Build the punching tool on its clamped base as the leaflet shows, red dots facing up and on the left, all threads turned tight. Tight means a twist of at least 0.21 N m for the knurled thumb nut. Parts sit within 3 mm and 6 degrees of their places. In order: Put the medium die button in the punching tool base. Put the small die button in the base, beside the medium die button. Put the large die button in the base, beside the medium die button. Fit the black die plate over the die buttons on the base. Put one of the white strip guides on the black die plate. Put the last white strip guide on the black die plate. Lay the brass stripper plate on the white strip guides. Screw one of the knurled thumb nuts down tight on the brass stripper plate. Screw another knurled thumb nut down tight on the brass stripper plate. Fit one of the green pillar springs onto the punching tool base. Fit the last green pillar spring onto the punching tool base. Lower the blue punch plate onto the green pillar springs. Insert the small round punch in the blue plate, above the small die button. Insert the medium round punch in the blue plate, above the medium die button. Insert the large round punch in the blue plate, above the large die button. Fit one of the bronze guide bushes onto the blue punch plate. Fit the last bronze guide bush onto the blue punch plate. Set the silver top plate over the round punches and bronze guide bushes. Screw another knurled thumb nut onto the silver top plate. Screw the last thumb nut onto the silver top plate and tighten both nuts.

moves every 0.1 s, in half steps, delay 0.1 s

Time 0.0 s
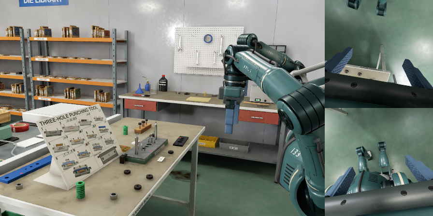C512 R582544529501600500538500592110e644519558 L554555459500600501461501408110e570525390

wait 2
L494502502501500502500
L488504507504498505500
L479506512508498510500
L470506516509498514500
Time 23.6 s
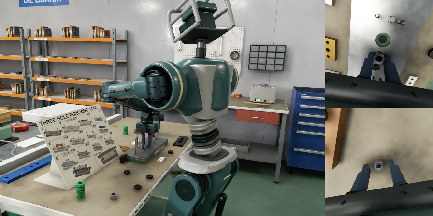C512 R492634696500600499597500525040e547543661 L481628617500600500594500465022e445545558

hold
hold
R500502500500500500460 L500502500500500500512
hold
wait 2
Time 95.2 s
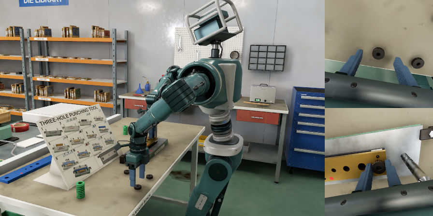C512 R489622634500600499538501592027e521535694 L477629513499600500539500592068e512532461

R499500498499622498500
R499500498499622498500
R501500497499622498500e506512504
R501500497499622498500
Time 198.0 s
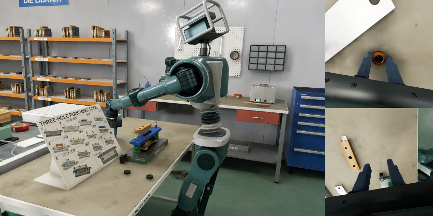C512 R516573713500600500594500465035e584528743 L426635667497599510592499538028e471559603

L509436484500504500500
L517424466500508500500
L529426446499514498500
L538434432499518498500
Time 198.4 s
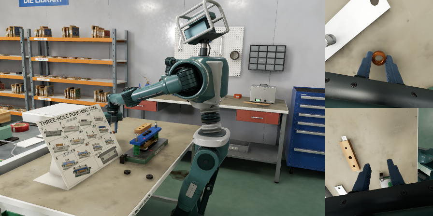C512 R516573713500600500594500465035e584528743 L427623663496599510594500535028e462556591

L547440416499524498500
L555444402499528498500
L559450392499530498500
L561456391499530498500
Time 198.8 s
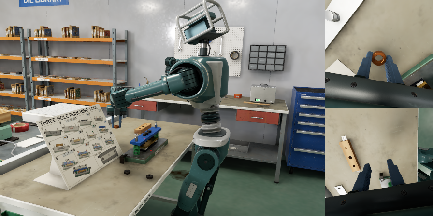C512 R516573713500600500594500465035e584528743 L437610647497599511598500520028e454554567

L563462390499530498500
L563466390499532498500
L564468388497532499500
L562468388497532497500
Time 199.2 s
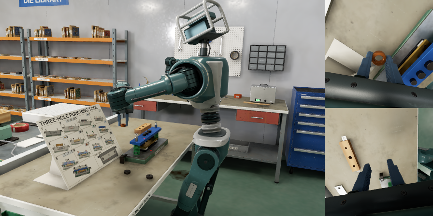C512 R516573713500600500594500465035e584528743 L450602624499599511600501498028e455550542

L562472388499532498500
L562478388499532498500
L557492401499528498500
L545506421499522498500
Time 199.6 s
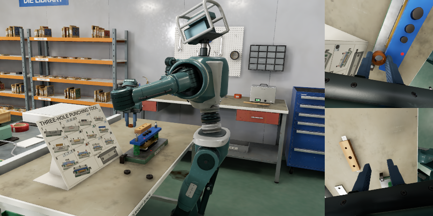C512 R516573713500600500594500465035e584528743 L463596600502599511597501475028e463545519

L529522448499514498500
L514530475
L504522494499502498500
hold
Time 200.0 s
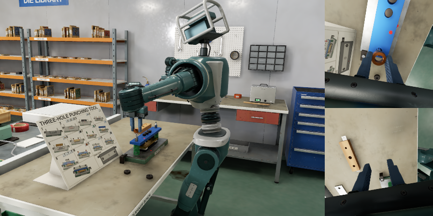C512 R516573713500600500594500465035e584528743 L470599589503599510594501465028e472544508

hold
hold
L498500501499500503500
L498502501
L500514500
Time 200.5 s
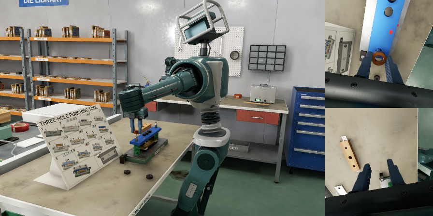C512 R516573713500600500594500465035e584528743 L470601588503599510593500464028e472544508

L501526497
L499532498
L500534500
L500532500
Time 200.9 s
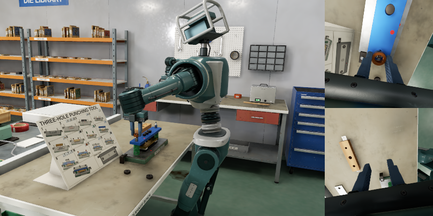C512 R516573713500600500594500465035e584528743 L470605588503600509593501464028e472546508

L502530499
L500518500
hold
hold
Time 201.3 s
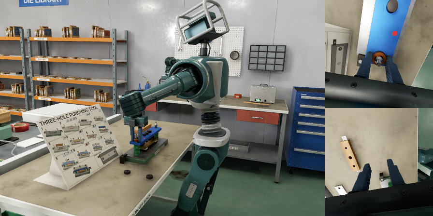C512 R516573713500600500594500465035e584528743 L470611588503600509593501464028e472548508

hold
L500502500500500500511
hold
hold
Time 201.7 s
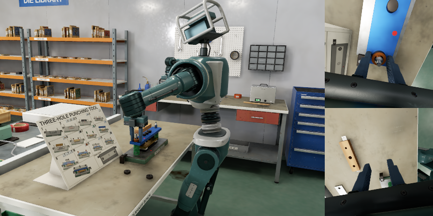C512 R516573713500600500594500465035e584528743 L470611588503600509593500465038e472548508

hold
L500486500
L499464498
L492442486498500501500
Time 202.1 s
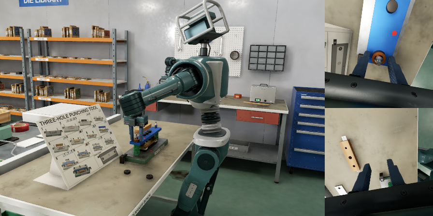C512 R516573713500600500594500465035e584528743 L470609588503600509593501464039e472548508

L483426461496500501500
L475414439494500502500
L468408420493500503500
L465408415493500503500
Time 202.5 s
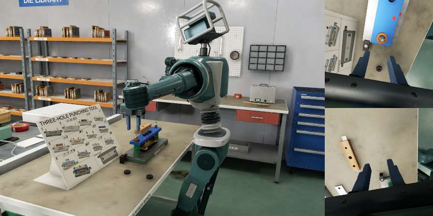C512 R516573713500600500594500465035e584528743 L466593579501600507593501464039e476540502

L465410413492500501500
L468422422492500501500
L475440439
L483464461496500501500
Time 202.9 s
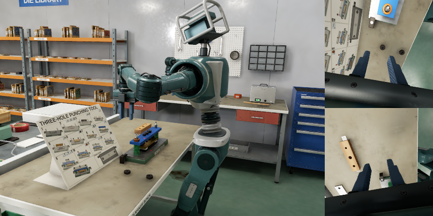C512 R516573713500600500594500465035e584528743 L459575562500600502593501464039e488532493

L492484484
L497496497
hold
hold
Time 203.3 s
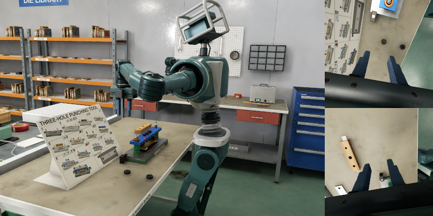C512 R516573713500600500594500465035e584528743 L458572559499600501593501464039e490530491

B498501496
B494505486
B487511470
B481516454
B476521442
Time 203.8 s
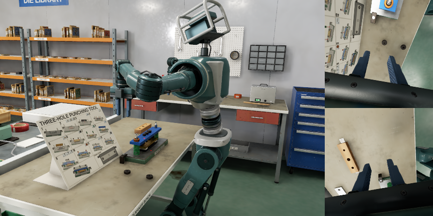C512 R521573712500600500592500461035e591528739 L457572561500600501592501460039e487530492

B473524434
B470526428
B470526428
B472525430
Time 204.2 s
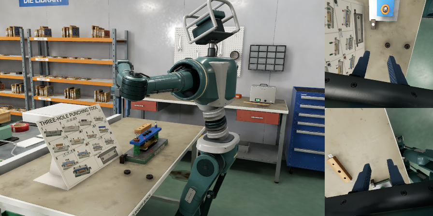C512 R548573704500600500583500444035e621528718 L457572567500600501583501444039e473530494

B474523436
B478520445
B483515458
B490509474
